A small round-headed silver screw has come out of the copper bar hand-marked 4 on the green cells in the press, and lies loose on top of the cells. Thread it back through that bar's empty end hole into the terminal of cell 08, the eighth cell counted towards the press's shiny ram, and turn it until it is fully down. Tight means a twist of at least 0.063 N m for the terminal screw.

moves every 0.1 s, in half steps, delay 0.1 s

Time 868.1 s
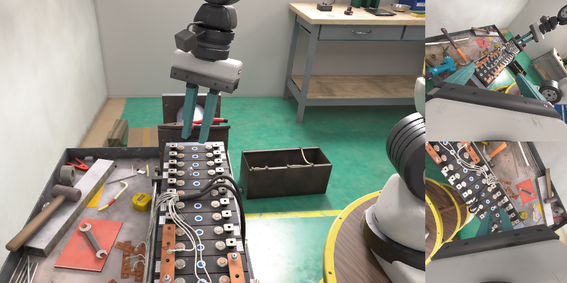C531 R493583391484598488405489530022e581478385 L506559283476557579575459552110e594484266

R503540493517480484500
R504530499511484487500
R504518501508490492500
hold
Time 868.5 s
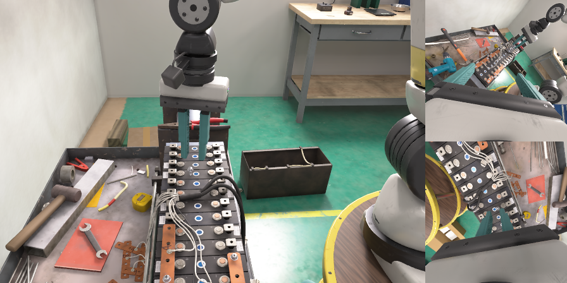C531 R493593390499600499401499514022e570480386 L506559283476557579575459552110e594484266

R502500500500500500500
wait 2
R502498502
hold
R504498501
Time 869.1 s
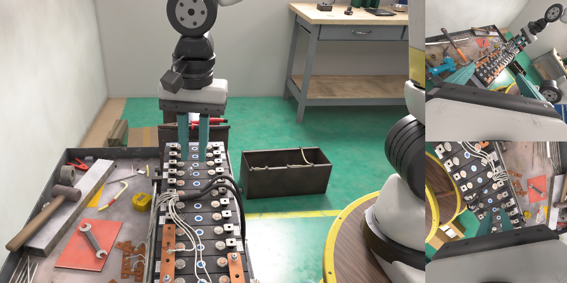C531 R493593390500600500401500513022e569480386 L506559283476557579575459552110e594484266

R504498501
R504498501
hold
hold
R495506497
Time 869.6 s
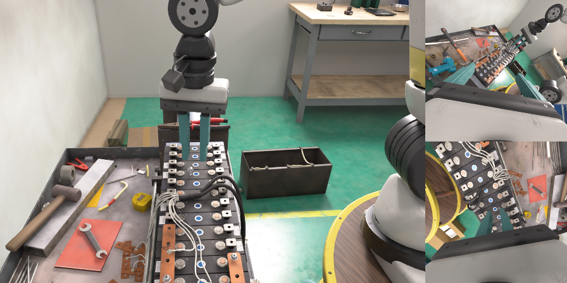C531 R493593390500600500401500513022e569480386 L506559283476557579575459552110e594484266

R488514494
R488522494
R496524499
R502522500
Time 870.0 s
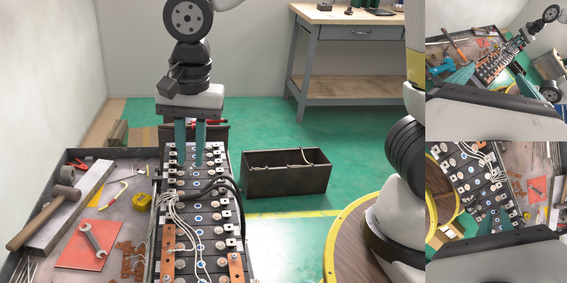C531 R491596389500600500401500513022e566481386 L506559283476557579575459552110e594484266

R504516499
R504508499
hold
hold
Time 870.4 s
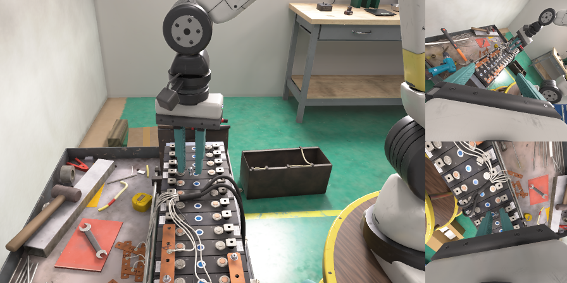C531 R491600389500600500401500513022e564482386 L506559283476557579575459552110e594484266

hold
hold
R500498500
hold
hold
hold
R502498500500500500478
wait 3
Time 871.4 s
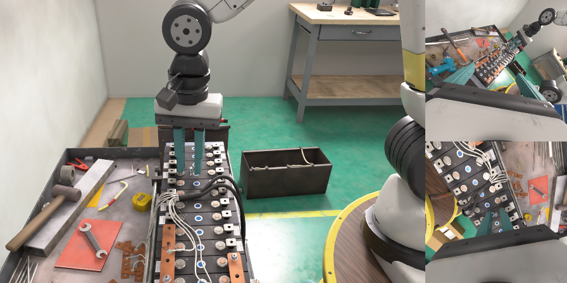C531 R491600389500600500401500513022e564482386 L506559283476557579575459552110e594484266

hold
R502500502
hold
hold
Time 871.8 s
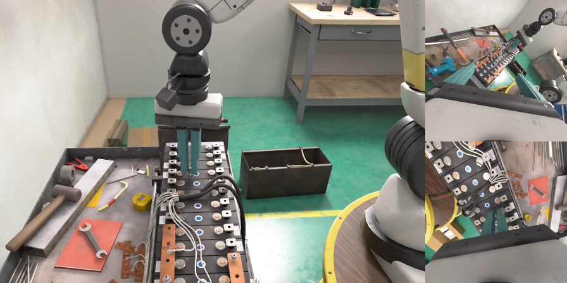C531 R491600389500600500401500513008e564482386 L506559283476557579575459552110e594484266

hold
hold
R502490500500484500500
R502480500500468500500
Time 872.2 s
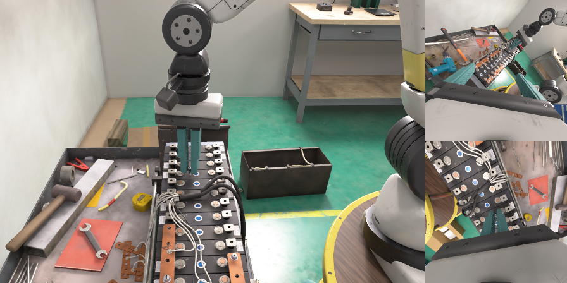C531 R491599389500600500401500512008e564482386 L506559283476557579575459552110e594484266

R503472493500462500500
R500468482500462500500
R495464458500462500500
R492466436500462500500
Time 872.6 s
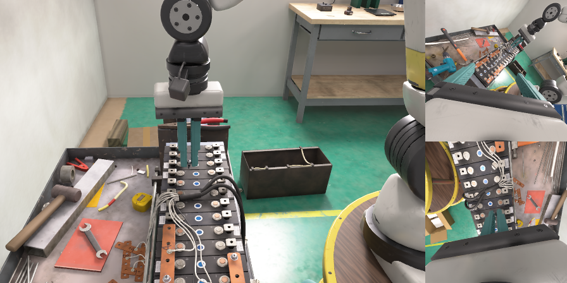C531 R490594387500600500401500487008e567481385 L506559283476557579575459552110e594484266

R491474426500462500500
R488484423500462500500
R488492421500462500500
R490498420500462500500
